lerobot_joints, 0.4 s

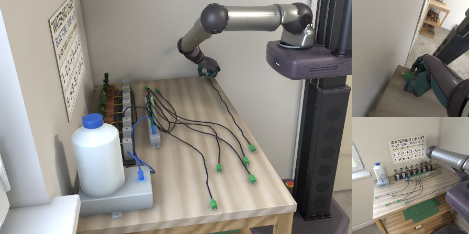R joints -15 83 -62 96 -143 -60 -44, 342 -303 874, -1 -38 -92, -100 3 0, 10, tips 18 29 107, 18 65 108, 6 43 74, -10 40 66, -21 39 59. Torso joints 773. Base. Camera 682 1354 1493, -9 -89 -44, -99 13 -5
{"j1.pos": -14.6, "j2.pos": 83.4, "j3.pos": -61.7, "j4.pos": 96.0, "j5.pos": -143.3, "j6.pos": -60.1, "j7.pos": -44.4, "grip.pos": 10, "thumb_x.pos": 17.6, "thumb_y.pos": 29.3, "thumb_z.pos": 106.5, "index_x.pos": 17.6, "index_y.pos": 65.0, "index_z.pos": 108.0, "middle_x.pos": 6.0, "middle_y.pos": 43.3, "middle_z.pos": 73.9, "ring_x.pos": -9.7, "ring_y.pos": 39.9, "ring_z.pos": 66.0, "little_x.pos": -21.1, "little_y.pos": 39.0, "little_z.pos": 59.2, "t1.pos": 772.5, "forward.pos": 0.0, "left.pos": 0.0, "turn_left.pos": 0.0}

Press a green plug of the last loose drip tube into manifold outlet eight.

{"j1.pos": -13.5, "j2.pos": 85.5, "j3.pos": -60.2, "j4.pos": 94.8, "j5.pos": -141.8, "j6.pos": -59.2, "j7.pos": -43.2, "grip.pos": 1, "thumb_x.pos": 17.5, "thumb_y.pos": 33.6, "thumb_z.pos": 106.5, "index_x.pos": 18.4, "index_y.pos": 56.3, "index_z.pos": 108.1, "middle_x.pos": 5.7, "middle_y.pos": 43.7, "middle_z.pos": 73.7, "ring_x.pos": -9.8, "ring_y.pos": 39.9, "ring_z.pos": 65.9, "little_x.pos": -20.8, "little_y.pos": 39.0, "little_z.pos": 59.3, "t1.pos": 772.5, "forward.pos": 0.1, "left.pos": 0.0, "turn_left.pos": 0.0}
